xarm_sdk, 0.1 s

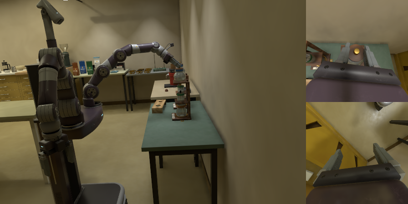R 140 -536 849, 0 0 -100, 52 85 0, 94. L 693 343 1106, 76 -14 -64, -18 -98 1, 42. Base. Camera 582 -1294 1303, -6 96 -27, 100 4 -8
right.set_servo_cartesian([139.9, -535.6, 848.6, 179.7, -0.1, 148.5])
right.set_gripper_position(850)
left.set_servo_cartesian([693.5, 342.8, 1106.3, 179.5, -50.6, -10.0])
left.set_gripper_position(383)
base.move(0.0, 0.0, 0.0)

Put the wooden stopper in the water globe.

right.set_servo_cartesian([139.5, -535.7, 848.6, 179.7, 0.0, 148.5])
left.set_servo_cartesian([672.4, 347.1, 1126.3, 179.5, -50.5, -10.0])
left.set_gripper_position(744)
base.move(-0.1, 0.2, 0.0)
